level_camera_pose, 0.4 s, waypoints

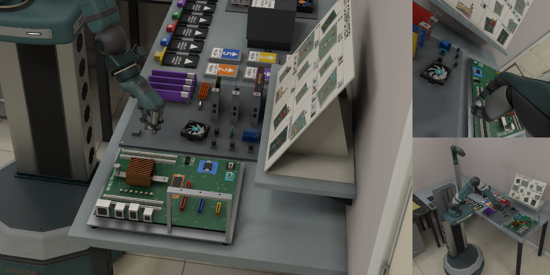R -116 964 1315, 0 100 0, 73 0 -68, 4, tips 16 33 124, 16 59 126, 7 45 63. Base. Camera 1040, 1 60 80, 100 -2 0
R471741579500600500573500432004t500500500i500500500m500500500 B500500500

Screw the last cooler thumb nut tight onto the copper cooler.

R477738554500600500572500431000t501511497i501490497
